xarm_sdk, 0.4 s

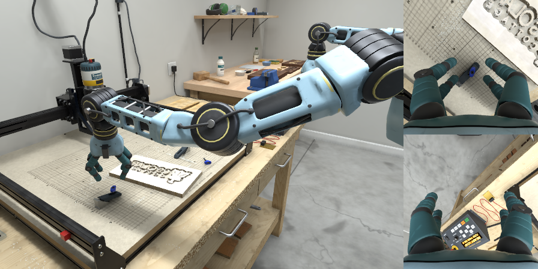R 569 13 209, 0 0 -100, 0 100 0, 112, tips 19 -66 131, 19 66 131, -19 66 131, -19 -66 131. L 387 726 79, 23 6 -97, 2 -100 -6, 48, tips 19 33 131, 19 -32 131, -19 -32 131, -19 32 131. Camera -309 598 481, 90 -18 -40, -20 -98 0
right.set_servo_cartesian([569.5, 12.6, 209.2, -179.9, -0.1, -179.9])
right.set_gripper_position(850)
right.move_thumb(18.6, -65.8, 131.2)
right.move_index(18.6, 65.7, 131.2)
right.move_middle(-18.6, 65.7, 131.2)
right.move_ring(-18.6, -65.7, 131.2)
left.set_servo_cartesian([386.5, 726.0, 78.7, -176.6, -13.1, 0.3])
left.set_gripper_position(368)
left.move_thumb(18.6, 32.7, 130.9)
left.move_index(18.6, -31.9, 131.2)
left.move_middle(-18.6, -31.8, 130.9)
left.move_ring(-18.6, 32.4, 131.1)

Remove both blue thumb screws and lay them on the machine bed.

right.set_servo_cartesian([569.5, 12.6, 209.1, -179.9, -0.1, -179.9])
left.set_servo_cartesian([387.8, 722.3, 56.6, -177.1, -13.0, 0.0])
left.set_gripper_position(254)
left.move_thumb(18.6, 24.2, 130.9)
left.move_index(18.6, -24.0, 131.2)
left.move_middle(-18.6, -23.9, 131.0)
left.move_ring(-18.6, 24.5, 131.1)
